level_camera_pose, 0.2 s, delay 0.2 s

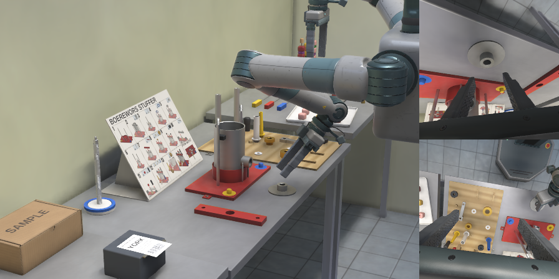R 370 499 2361, 0 100 0, -43 0 -90, 128. L 236 816 2092, -62 78 -5, 8 0 -100, 59. Camera 884, 0 32 95, 100 0 0
R593625840500600500457500410128 L559704773438578495508500400059

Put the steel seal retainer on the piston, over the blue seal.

L559706773438579495508500400059
